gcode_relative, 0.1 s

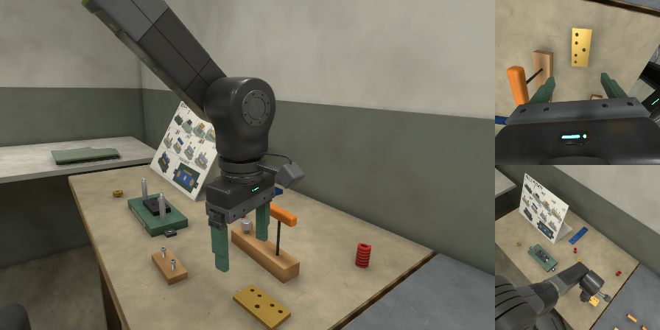R 488 41 89, 5 2 -100, -88 -47 -5, 90. Base. Camera 330 -331 342, 38 88 -28, 92 -39 2

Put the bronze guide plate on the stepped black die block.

G91 G1 X4.5 Y-13.5 Z-10.8 A0.2 B0.5 C-2.2 S89.8
